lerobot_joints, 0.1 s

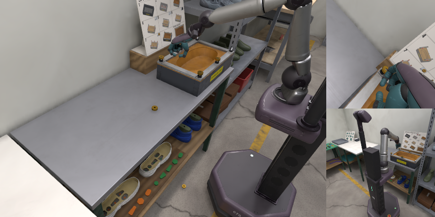R joints -26 22 -15 94 15 28 -13, 598 154 982, 0 0 -100, 96 27 0, 4, tips 18 33 107, 18 61 108, 6 43 74, -10 40 66, -21 39 60. Torso joints 601. Base. Camera 66 1066 1509, 42 -64 -64, -81 -59 7
{"j1.pos": -25.5, "j2.pos": 22.2, "j3.pos": -14.8, "j4.pos": 94.0, "j5.pos": 14.7, "j6.pos": 28.1, "j7.pos": -12.9, "grip.pos": 4, "thumb_x.pos": 17.6, "thumb_y.pos": 32.8, "thumb_z.pos": 106.8, "index_x.pos": 18.3, "index_y.pos": 60.8, "index_z.pos": 108.1, "middle_x.pos": 6.4, "middle_y.pos": 43.3, "middle_z.pos": 73.8, "ring_x.pos": -9.7, "ring_y.pos": 40.0, "ring_z.pos": 65.9, "little_x.pos": -20.9, "little_y.pos": 38.9, "little_z.pos": 59.6, "t1.pos": 601.0, "forward.pos": 0.0, "left.pos": 0.0, "turn_left.pos": 0.0}

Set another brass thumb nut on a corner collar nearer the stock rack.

{"j1.pos": -33.3, "j2.pos": 23.1, "j3.pos": -17.6, "j4.pos": 95.1, "j5.pos": 10.7, "j6.pos": 26.1, "j7.pos": -4.6, "grip.pos": 24, "thumb_x.pos": 16.7, "thumb_y.pos": 20.8, "thumb_z.pos": 106.7, "index_x.pos": 16.3, "index_y.pos": 74.2, "index_z.pos": 108.0, "middle_x.pos": 6.4, "middle_y.pos": 43.2, "middle_z.pos": 73.9, "ring_x.pos": -9.8, "ring_y.pos": 40.0, "ring_z.pos": 66.0, "little_x.pos": -20.6, "little_y.pos": 39.0, "little_z.pos": 59.6, "t1.pos": 600.9, "forward.pos": 0.0, "left.pos": -0.1, "turn_left.pos": 0.0}
